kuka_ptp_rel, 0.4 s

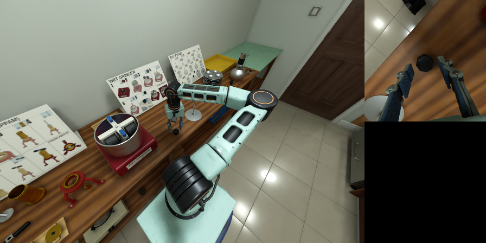R joints 100 80 90 125 99 -84 -126, 331 -242 65, 0 0 -100, 51 86 0, 53. Torso joints 338. Base. Camera -26 78 672, 45 -48 -75, -73 -68 0

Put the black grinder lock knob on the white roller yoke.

PTP_REL {A1 -0.15, A2 2.23, A3 -2.95, A4 0.45, A5 -3.58, A6 1.17, A7 0.56}
